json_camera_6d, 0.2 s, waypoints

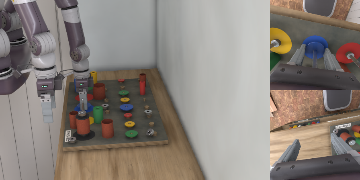R -271 69 1365, 2 92 39, -10 -39 92, 94. L -214 57 1800, 3 92 39, -10 -39 92, 56. Base. Camera 798, -2 -92 -39
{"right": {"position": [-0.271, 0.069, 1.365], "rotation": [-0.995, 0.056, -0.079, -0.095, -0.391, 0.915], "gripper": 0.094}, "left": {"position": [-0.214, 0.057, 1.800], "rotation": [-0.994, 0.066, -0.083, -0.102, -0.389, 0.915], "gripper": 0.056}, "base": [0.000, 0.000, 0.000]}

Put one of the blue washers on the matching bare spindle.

{"right": {"position": [-0.271, 0.069, 1.365], "rotation": [-0.995, 0.057, -0.079, -0.095, -0.390, 0.916], "gripper": 0.094}, "left": {"position": [-0.214, 0.057, 1.800], "rotation": [-0.995, 0.057, -0.079, -0.095, -0.390, 0.916], "gripper": 0.066}, "base": [0.000, 0.000, 0.000]}
